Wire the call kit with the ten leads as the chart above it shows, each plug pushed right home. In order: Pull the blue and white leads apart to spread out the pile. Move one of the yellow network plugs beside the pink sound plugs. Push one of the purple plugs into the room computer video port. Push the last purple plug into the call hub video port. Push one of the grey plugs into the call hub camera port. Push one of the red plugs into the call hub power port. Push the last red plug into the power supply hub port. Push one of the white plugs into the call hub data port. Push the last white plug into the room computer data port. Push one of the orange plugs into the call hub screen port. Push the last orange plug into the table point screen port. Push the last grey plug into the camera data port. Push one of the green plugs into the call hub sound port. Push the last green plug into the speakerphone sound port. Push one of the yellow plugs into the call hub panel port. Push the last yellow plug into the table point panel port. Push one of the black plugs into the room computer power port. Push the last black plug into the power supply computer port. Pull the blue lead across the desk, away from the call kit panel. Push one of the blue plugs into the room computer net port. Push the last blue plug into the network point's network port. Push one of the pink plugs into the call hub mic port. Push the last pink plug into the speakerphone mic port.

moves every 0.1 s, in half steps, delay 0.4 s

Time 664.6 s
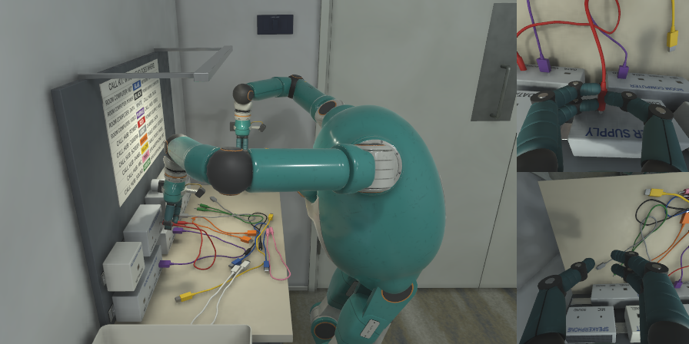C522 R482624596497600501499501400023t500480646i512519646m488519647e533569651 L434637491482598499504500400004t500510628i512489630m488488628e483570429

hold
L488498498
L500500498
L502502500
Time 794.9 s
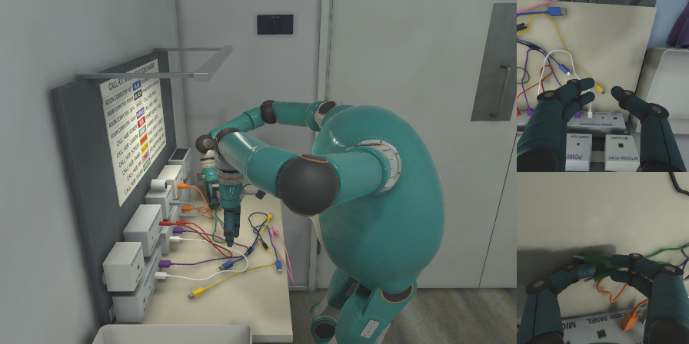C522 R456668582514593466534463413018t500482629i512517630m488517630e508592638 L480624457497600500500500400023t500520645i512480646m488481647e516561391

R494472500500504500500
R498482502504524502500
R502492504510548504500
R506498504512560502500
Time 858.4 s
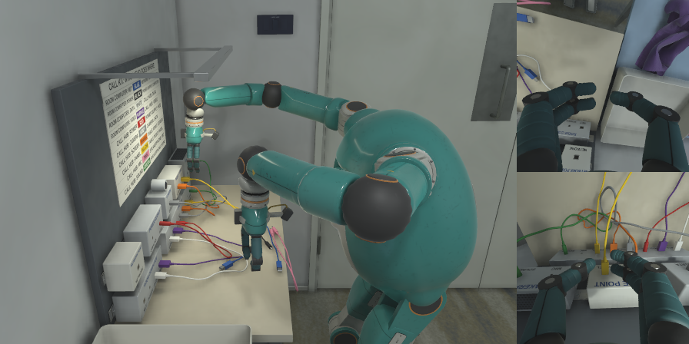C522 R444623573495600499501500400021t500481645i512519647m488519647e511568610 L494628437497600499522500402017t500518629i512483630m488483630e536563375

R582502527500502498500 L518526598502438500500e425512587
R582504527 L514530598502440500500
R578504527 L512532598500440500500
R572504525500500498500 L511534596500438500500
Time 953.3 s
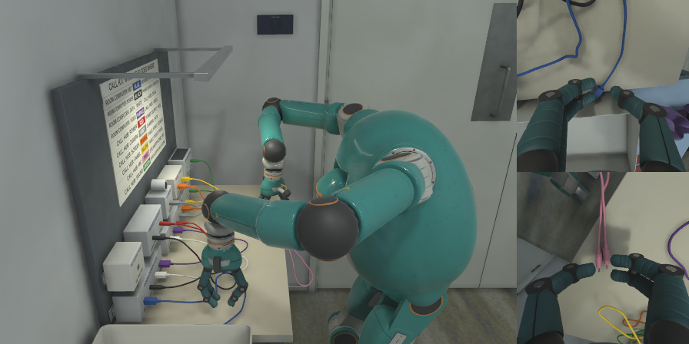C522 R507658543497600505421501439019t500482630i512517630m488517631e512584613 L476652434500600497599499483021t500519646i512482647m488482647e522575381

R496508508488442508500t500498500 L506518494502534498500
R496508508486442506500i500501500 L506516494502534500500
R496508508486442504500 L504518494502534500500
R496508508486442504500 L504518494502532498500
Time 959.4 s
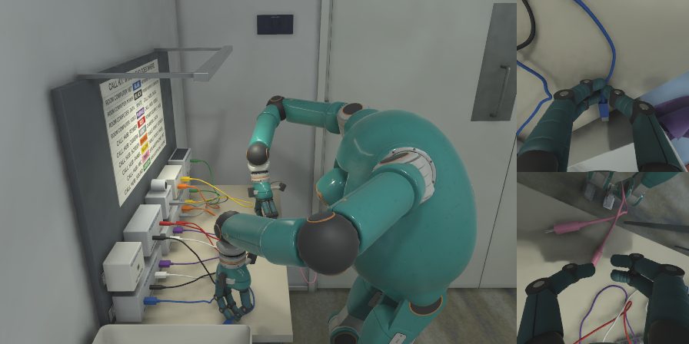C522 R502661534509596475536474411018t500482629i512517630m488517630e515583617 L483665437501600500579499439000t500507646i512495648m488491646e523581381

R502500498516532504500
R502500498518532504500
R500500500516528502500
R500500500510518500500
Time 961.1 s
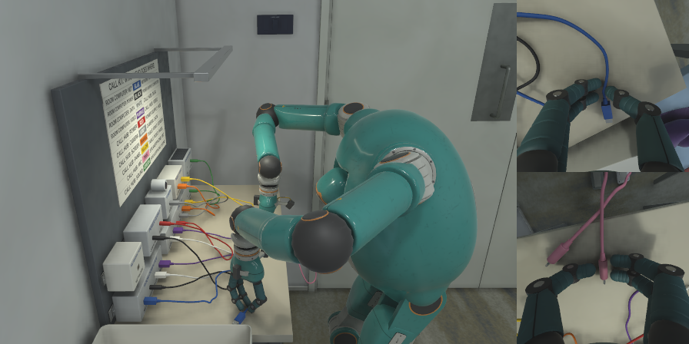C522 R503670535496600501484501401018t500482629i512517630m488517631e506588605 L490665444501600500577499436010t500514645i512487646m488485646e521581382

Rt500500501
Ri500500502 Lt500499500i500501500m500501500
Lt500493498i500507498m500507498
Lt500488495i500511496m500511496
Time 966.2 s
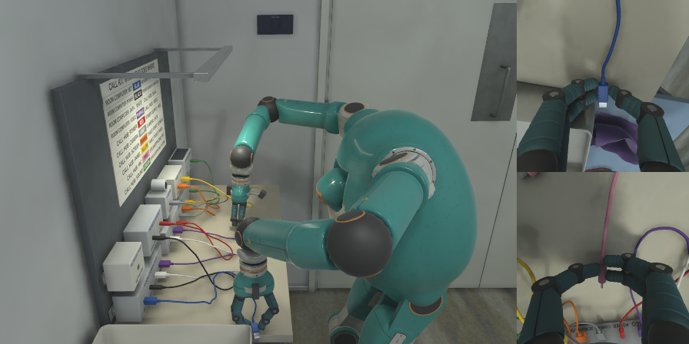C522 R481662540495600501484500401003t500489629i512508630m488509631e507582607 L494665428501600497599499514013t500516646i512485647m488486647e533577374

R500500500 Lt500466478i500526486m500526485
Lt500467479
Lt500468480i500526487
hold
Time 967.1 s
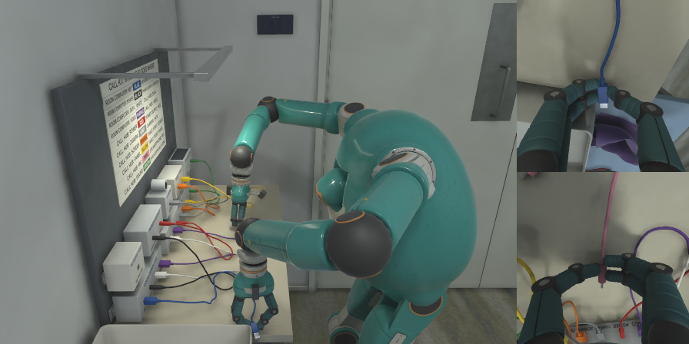C522 R481662540495600501484500401003t500489629i512508630m488509631e507582607 L494666428501600497599500514008t500513644i512487646m488489646e533577374

R498458520 L470442518498560500500
R498462526 L464448519500566500500
R499470536 L462452519500568502500t500475487i500520491m500520490
R499480542 L460452519498568502500t500476487e478486516
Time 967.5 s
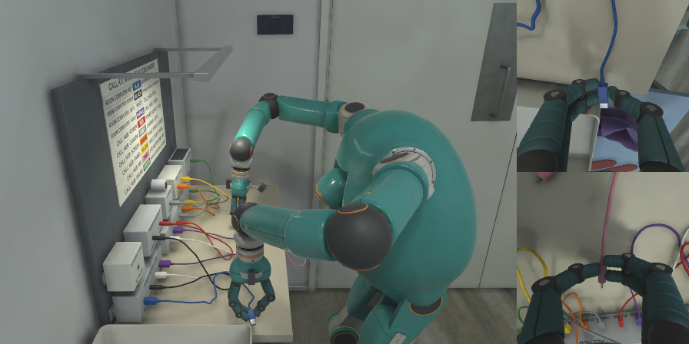C522 R481656541495600501484500401003t500489629i512508630m488509631e508579608 L491656430500600497600500506008t500513644i512487646m488489646e533574375

R499488546 L458454519498566502500t500477488i500519491m500519491e476482520
R499492548 L452458519500566502500
R499494548 L448464515500568500500
R501496548 L444472513500568500500t500475487i500520491m500520490
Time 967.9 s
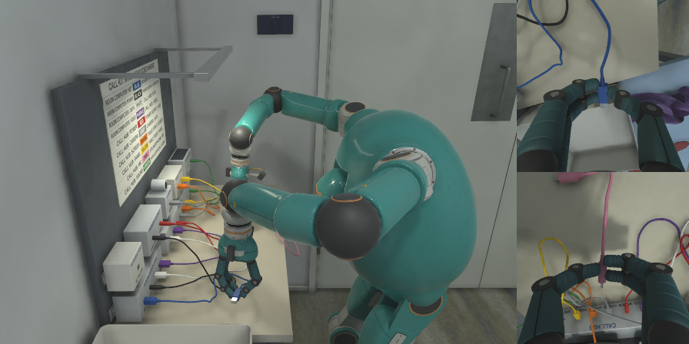C522 R480648547495600501484500401003t500489629i512508630m488509631e511574613 L484644434498600497591501458008t500513644i512487646m488489646e529571377

R499494548 L440478513500566502500
R499494548 L438486511500566502500t500476488
R499496548 L436492509500568502500t500477488i500519491m500519491
R499496546 L434496507500568502500t500475487i500521490m500520490
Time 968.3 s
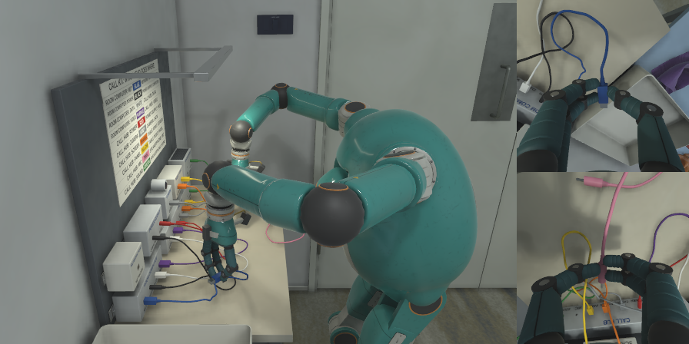C522 R480646557496600501484500401003t500489629i512508630m488509631e518572619 L473636438496600499560501420008t500513644i512487646m488489646e524569381

R501496534 L428498505500556502500
R500498516 L418500505500534502500t500472484i500523488m500523488e457508547
Re502492500 L418500505500516502500t500469482i500526487m500525487e457504551
L430500503t500468480i500527486m500526485
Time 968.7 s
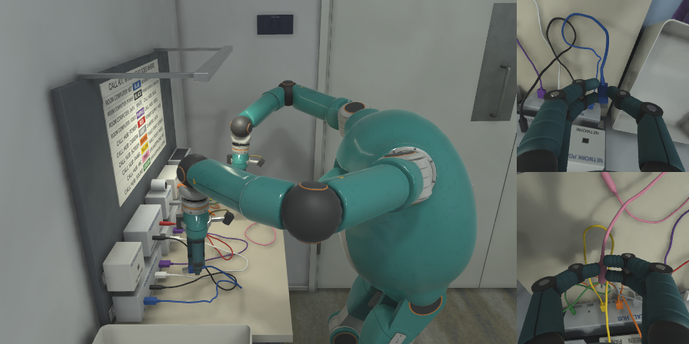C522 R480645568496600501484500401003t500489629i512508630m488509631e525571625 L460633440496600502514503401008t500513644i512487646m488489646e517571387

L452498501
L478498500t500470483i500525488m500525487
Lt500473485i500523489m500522489
Lt500478489i500519491m500519491
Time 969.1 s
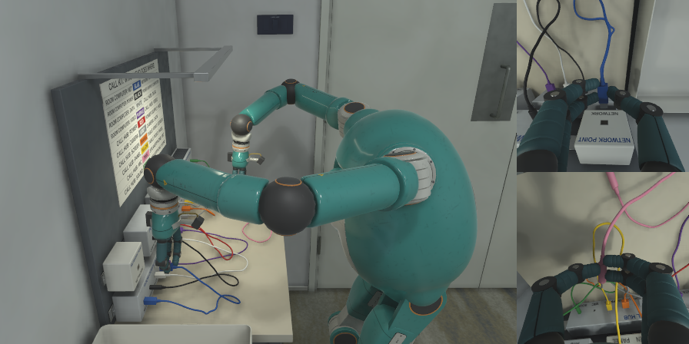C522 R480645571496600501484500401003t500489629i512508630m488509631e528570627 L443633441496600504492504400008t500513644i512487646m488489646e508573396

hold
hold
hold
hold
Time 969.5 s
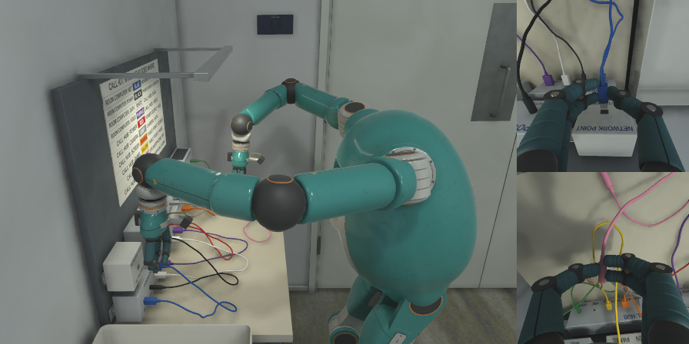C522 R480645571496600501484500401003t500489629i512508630m488509631e528569627 L439632441495600504492504400008t500513644i512487646m488489646e505574401

hold
hold
hold
L500500500500500498500
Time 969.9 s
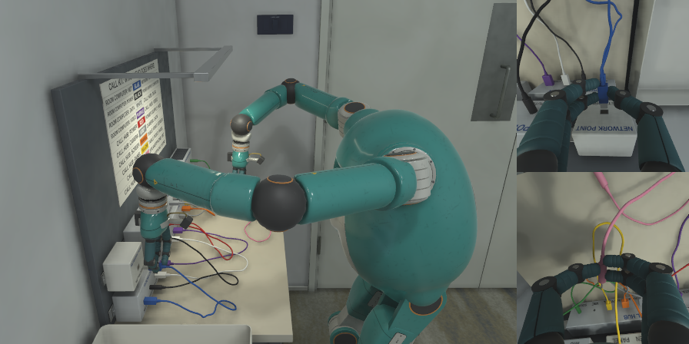C522 R480645571496600501484500401003t500489629i512508630m488509631e528569627 L439632441495600504492503400008t500513645i512487646m488489646e505574401

hold
L500500500
hold
hold
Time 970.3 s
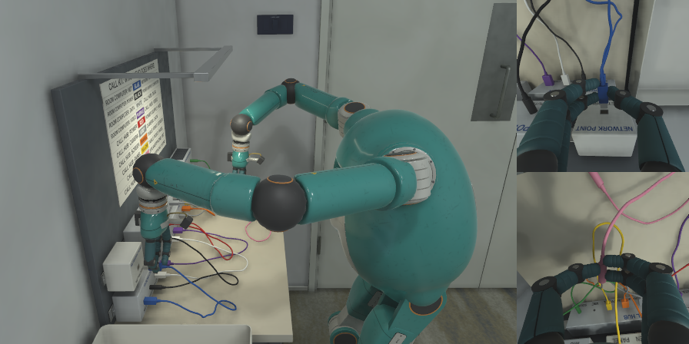C522 R480645571496600501484500401003t500489629i512508630m488509631e528569627 L439632441495600504492504400008t500513645i512487646m488489646e505574401

hold
hold
hold
L492500500500502502500
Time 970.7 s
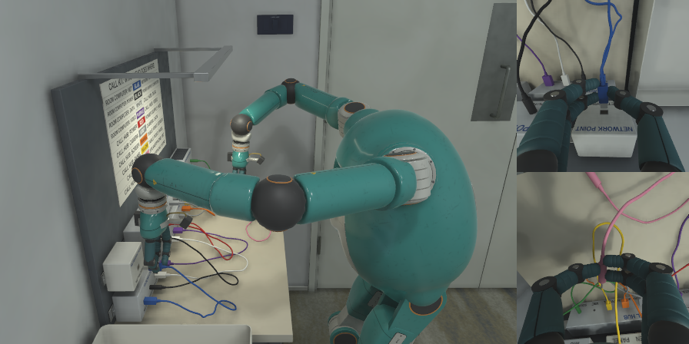C522 R480645571496600501484500401003t500489629i512508630m488509631e528569627 L439632441496600504492504400008t500513645i512487646m488489646e505574401

L486500500500504502500
L484500500
L482500500500502500500
L482500500
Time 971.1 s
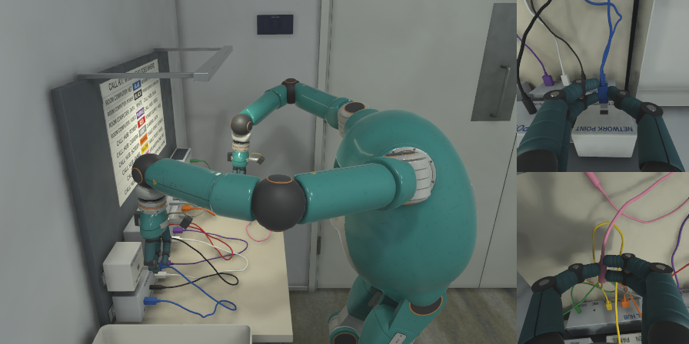C522 R480645571496600501484500401003t500489629i512508630m488509631e528569627 L438632441496600504492504400008t500513645i512487646m488489646e505574401

L484500500
L482498500t500475487i500521490m500520490
L480500500t500472484i500523488m500523488
L478500500t500470482i500526486m500525486
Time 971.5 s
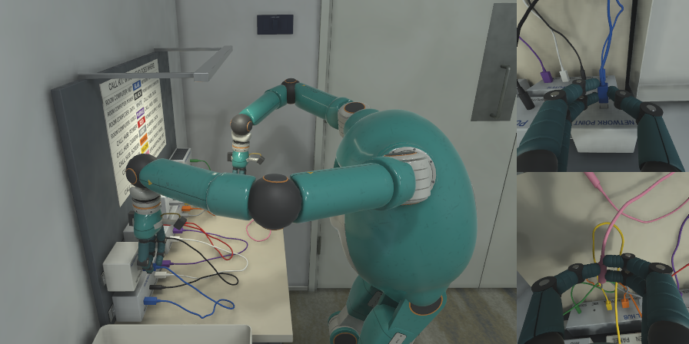C522 R480645571496600501484500401003t500489629i512508630m488509631e528569627 L435633441495600504490504401008t500513645i512487646m488489646e504575403

L474500500t500468481i500527486m500526486
hold
Lt500468479
hold
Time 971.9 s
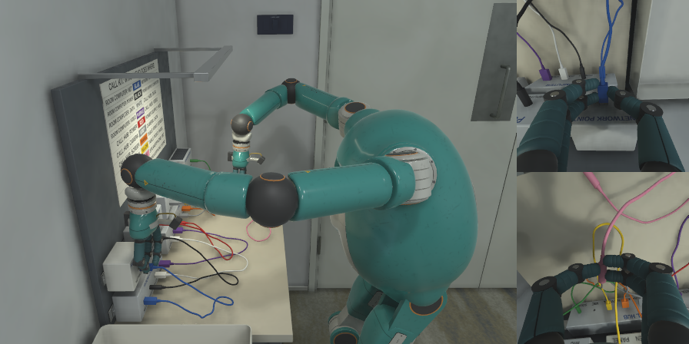C522 R481645571496600501484500401003t500489629i512508630m488509631e528569627 L433633441496600504489504401008t500513645i512487646m488489646e502575406

hold
L492500500
L502500500
L502500500
hold
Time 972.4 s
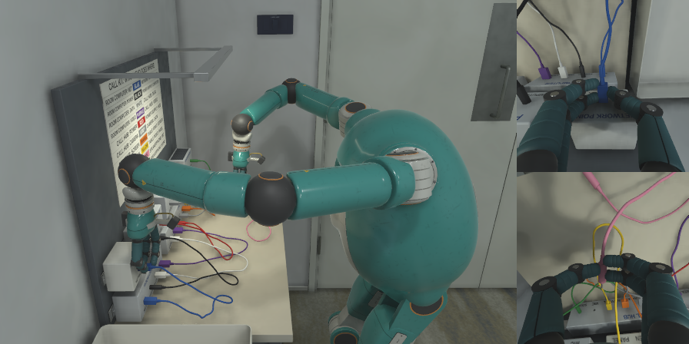C522 R481645571496600501484500401003t500489629i512508630m488509631e528569627 L432633441497600504489504401008t500513644i512487646m488489646e501575408

hold
Lt500475486i500520491m500520490
Lt500491496i500507497m500507497
Lt500501500i500499500m500499500
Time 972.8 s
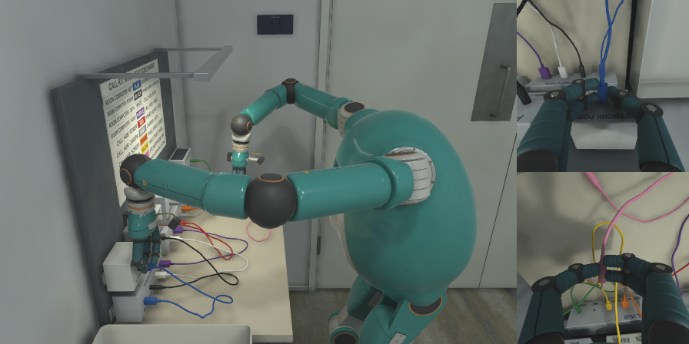C522 R480645571496600501484500401003t500489629i512508630m488509631e528569627 L432633441495600504489504401008t500513644i512487646m488489646e502575406

Lt500502500i500498500m500498500
Lt500503500i500497500m500497500
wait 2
Lm500497500
Lt500501500i500499500
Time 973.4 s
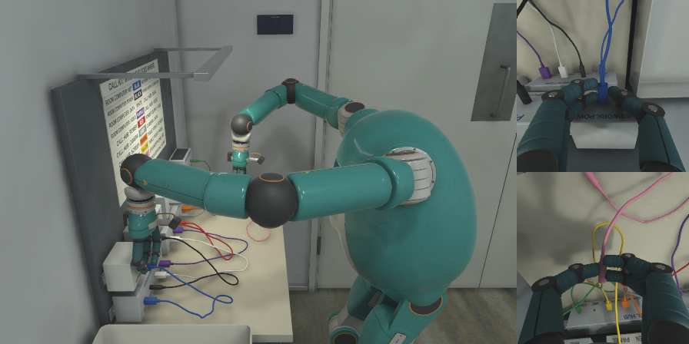C522 R480645571496600501484500401003t500489629i512508630m488509631e528569627 L432632441495600504490504401014t500516645i512484646m488486646e502575406

Lt500502501
Li500499500
Lm500499500
Lt500501500
R498498504 L504496500
R486496524500496500500 L516474500498498500500
R475494544500492502500 L532450499
R471494554500490504500 L554450497500496500500e529466460
R469494552500488504500 L574464497500496498500
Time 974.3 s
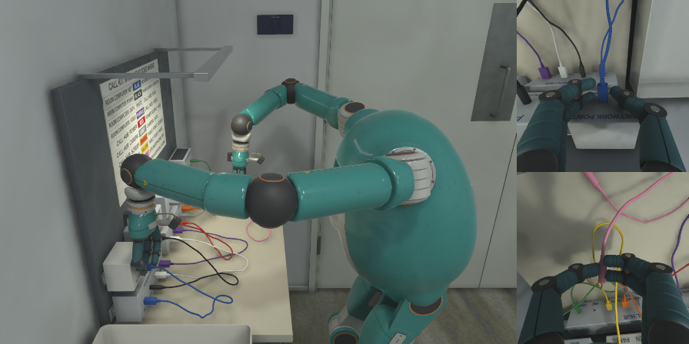C522 R480645571496600501484500401003t500489629i512508630m488509631e528569627 L432633441495600504490504401020t500519645i512482646m488482647e502575406

R463492549502488502500 L584476493498496498500
R457494543502490502500 L584482493498496498500
R451496537500490502500 L586488495500494496500
R446496531500490504500 L588494497
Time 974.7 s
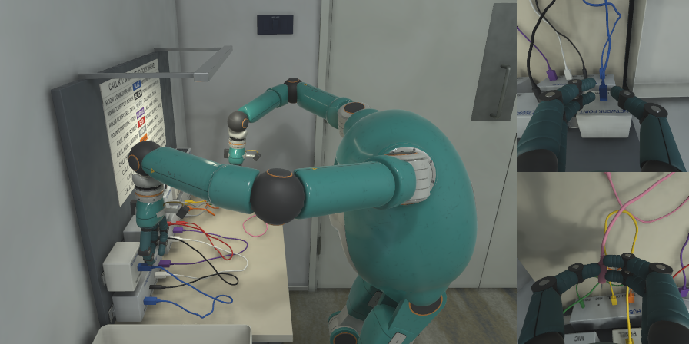C522 R476644579495600501489500401003t500489629i512508630m488509631e531569629 L439625441495600503491503400021t500520645i512482646m488482647e506570401

R444496525502490504500 L588498497500496498500e545486461
R442498519502490504500 L586500497500496498500e545484465
R440500513500490502500 L586500497498496498500e545484467
R440506507500492502500 L586502495498496496500e546486469
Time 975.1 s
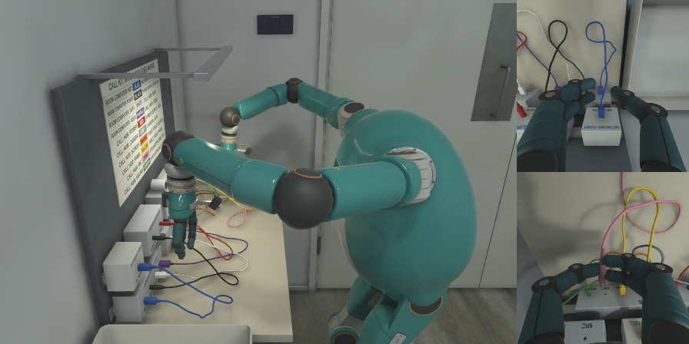C522 R467643588493600500497500400003t500489629i512508630m488509631e531570629 L457620440495600502495501400021t500520645i512482646m488482647e515567390

R442514503 L578500497500496496500
R446522499500498502500 L566498497
R464542495e472520472 L540500497500498498500
R480554492
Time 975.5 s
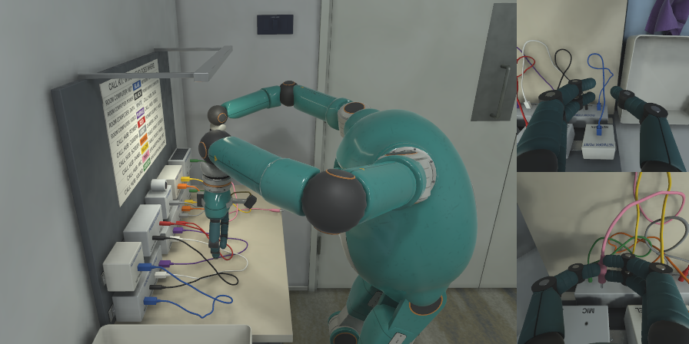C522 R454642593492600500504500400003t500489629i512508630m488509631e525572626 L476620439496600500498500400021t500520645i512482646m488482647e526564381

R490560492t500517488i500486492m500485491
R494564488t500518487i500485491m500484490
R492554486
R492544486
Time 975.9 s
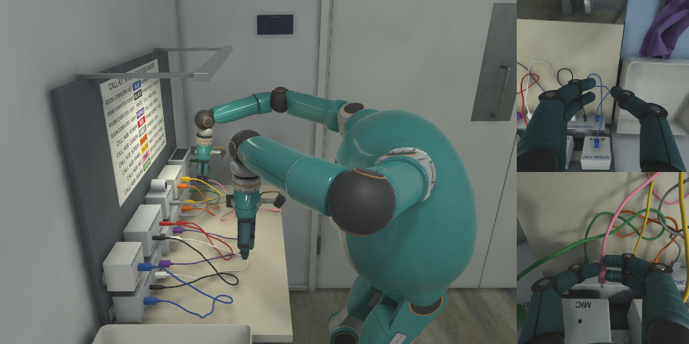C522 R444648592491600499507500400003t500489629i512508630m488509631e517576619 L490620438497600500500500400021t500520645i512482646m488482647e533561377

R496526490 L500500500
hold
R500500500
hold
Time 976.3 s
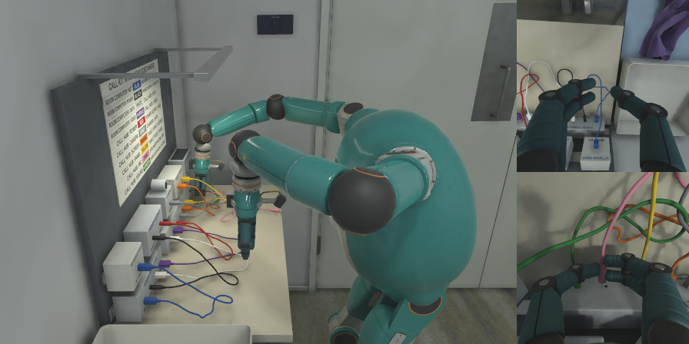C522 R442660590491600500507500400003t500489629i512508630m488509631e514583616 L490620438498600500500500400021t500520645i512482646m488482647e533561377

hold
R492502500500502500500
R484502498
R482500498500502500500
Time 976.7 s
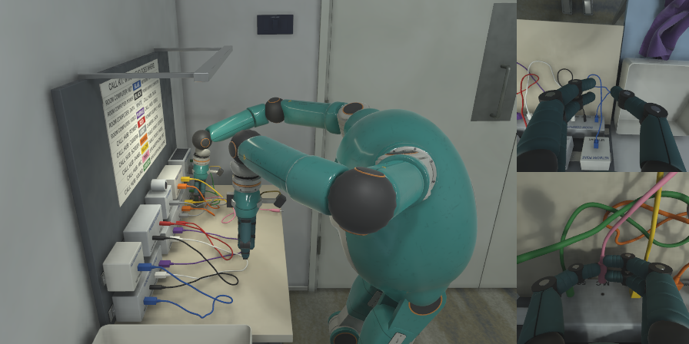C522 R441663589491600500507500400003t500489629i512508630m488509631e513585615 L490620438497600500500500400021t500520645i512482646m488482647e533561377

R484498500
R488500498t500520485i500484489m500482489
R492500498t500521484i500483488m500482488
R492496498
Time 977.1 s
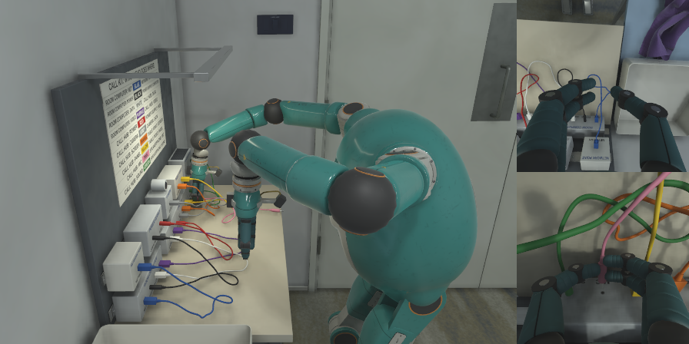C522 R439664589491600500506500400003t500489629i512508630m488509631e512585614 L490620438498600500500500400021t500520645i512482646m488482647e533561377

R490492498
R490490498
R488492498
hold
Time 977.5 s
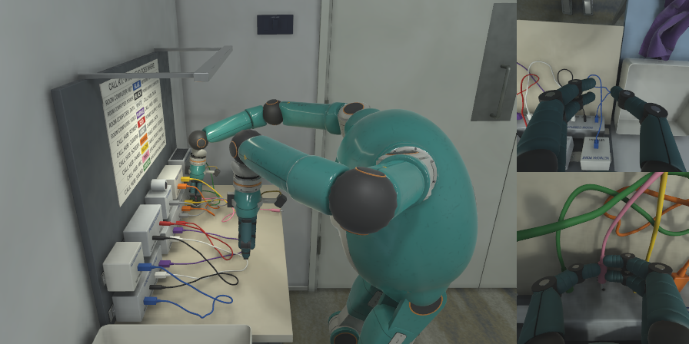C522 R438664589491600500505500400003t500489629i512508631m488509631e511586612 L490620438497600500500500400021t500520645i512482646m488482647e533561377

hold
R498498500
R506504502
R508506502
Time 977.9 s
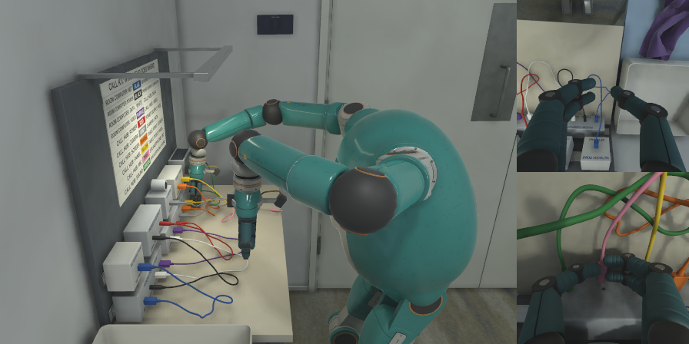C522 R438663589492600500505501400003t500489629i512508631m488509631e511586612 L490620438497600500500500400021t500520645i512482646m488482647e533561377

Rt500518487i500485491m500483490
hold
hold
R500498498
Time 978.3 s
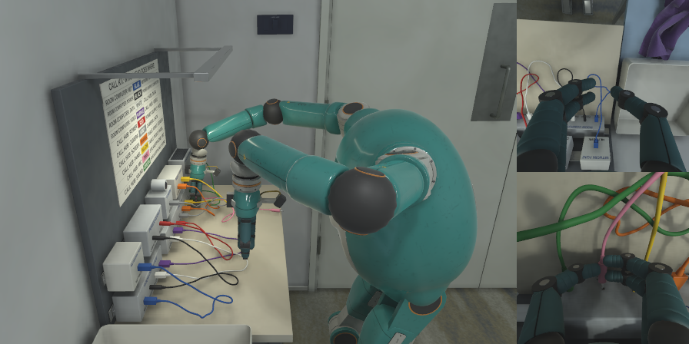C522 R438664589491600500505500400003t500489629i512508631m488509631e512586613 L490620438497600500500500400021t500520645i512482646m488482647e533561377

R498496498500498500500
R494496498
R492498498
R490496500
R490494500
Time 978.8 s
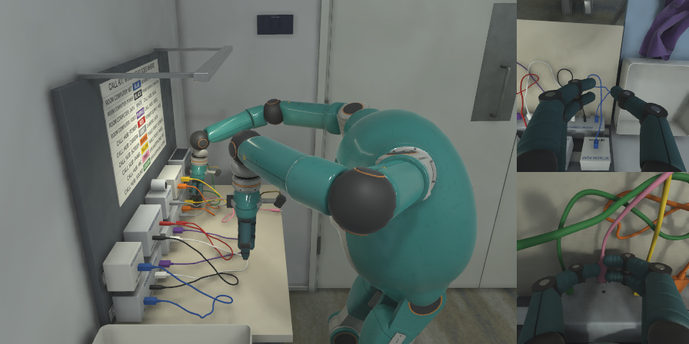C522 R439664589491600500505500400003t500489630i512508631m488509631e512586613 L490620438498600500500500400021t500520645i512482646m488482647e533561377

R490494500t500520485i500483489m500482489
Rt500521483i500482488m500481487
hold
hold
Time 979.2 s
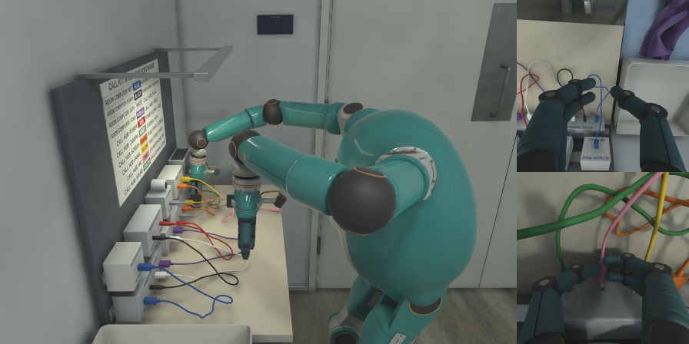C522 R438663589491600500506500400003t500489630i512508631m488509631e511586612 L490620438498600500500500400021t500520645i512482646m488482647e533561377

R490498500
R484500500
R480500500
R476498500
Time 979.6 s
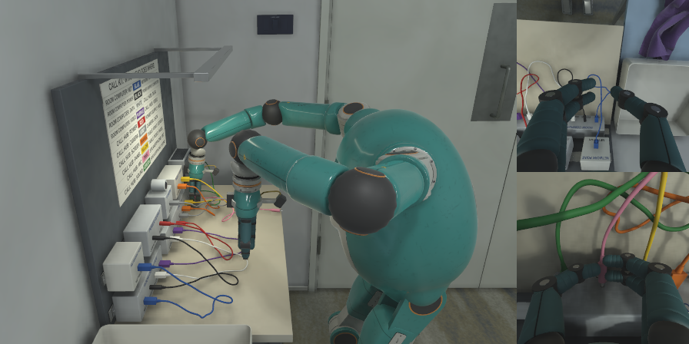C522 R437663589491600500506500400003t500489630i512508631m488509631e511586612 L490620438497600500500500400021t500520645i512482646m488482647e533561377

R474498502e488496484
R470498502
hold
R470498502
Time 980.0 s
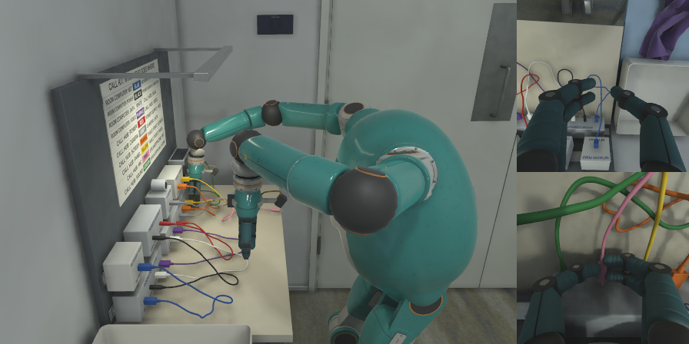C522 R436663589492600500506500400003t500489630i512508631m488509631e510587610 L490620438497600500500500400021t500520645i512482646m488482647e533561377

hold
hold
R486500502
R500504502
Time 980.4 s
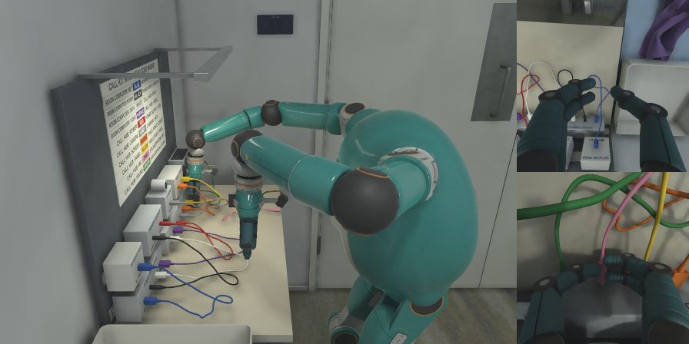C522 R436663589492600500506500400003t500489629i512508631m488509631e509586609 L491620438497600500500500400021t500520645i512482646m488482647e533561377

R504504502
hold
hold
hold
